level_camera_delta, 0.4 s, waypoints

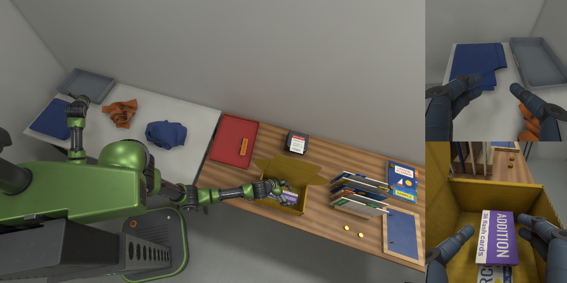R 402 1171 316, 77 57 -28, -24 -14 -96, 65, tips 0 -42 145, 12 40 146, -12 41 147. L -803 991 809, -71 58 41, 50 0 87, 40, tips 0 29 145, 12 -28 147, -12 -28 147. Base. Camera 1228, -1 87 49, 100 1 0

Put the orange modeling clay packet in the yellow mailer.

R477450501500497500489t500507500i500495500m500493499 L500500500500500500499t500500500i500500499m500500499 B500500500
